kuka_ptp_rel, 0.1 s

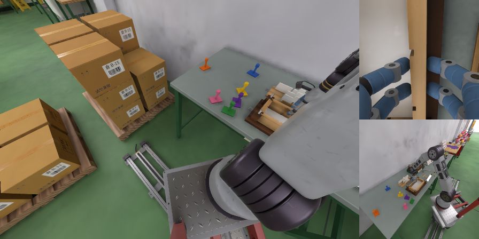R joints 64 29 115 1 36 -8, 515 -440 59, 0 1 -100, 56 -83 -1, 17, tips 19 -17 147, 18 16 147, -18 16 147, -18 -17 146. Torso joints 381. Base. Camera 292 175 519, 54 -12 -83, -21 -98 0

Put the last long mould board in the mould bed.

PTP_REL {A1 0.00, A2 -0.17, A3 -0.04, A4 0.00, A5 0.21, A6 0.01}
GRIP(23.1)
SET_thumb({thumb_x 0.0, thumb_y -3.6, thumb_z 0.0})
SET_index({index_x 0.0, index_y 3.8, index_z 0.0})
SET_middle({middle_x 0.0, middle_y 3.8, middle_z 0.0})
SET_ring({ring_x 0.0, ring_y -3.1, ring_z 0.0})
